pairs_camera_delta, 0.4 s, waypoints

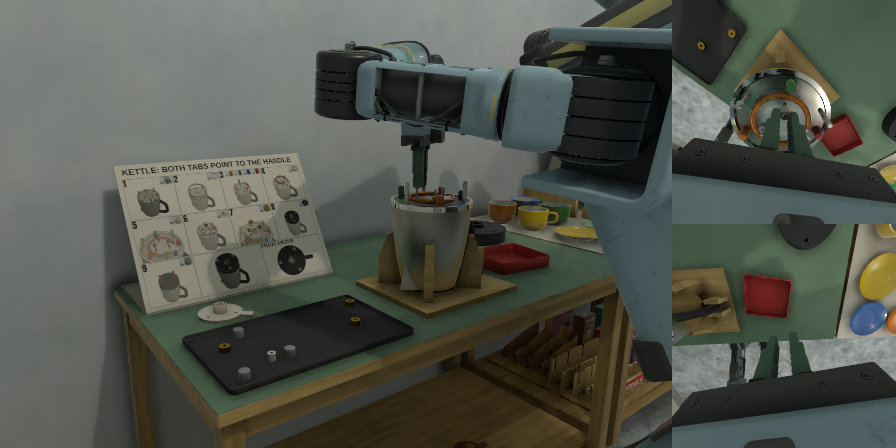R 469 -195 1226, 1 97 22, 71 -17 69, 16. L 170 -88 1068, 1 97 23, 43 -21 88, 12. Base. Camera 395, 0 -97 -23

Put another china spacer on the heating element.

R: position x=+0 y=+0 z=+0 | L: position x=+0 y=+10 z=+2 grip=-4
